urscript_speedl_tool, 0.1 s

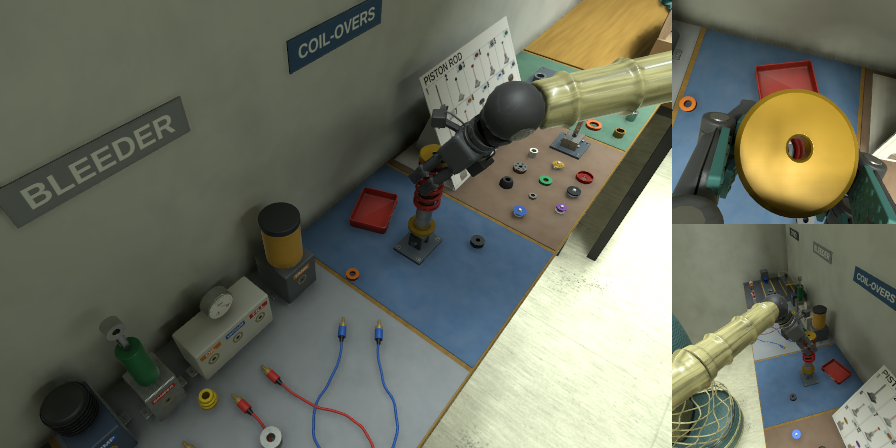R 181 599 671, -36 86 36, 71 0 70, 54. Camera 818, -1 74 67, 100 1 0

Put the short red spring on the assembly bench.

speedl(in_tool([0.097, -0.003, -0.166, 0.00, 0.00, 0.00]), a=5)
rq_move(155)
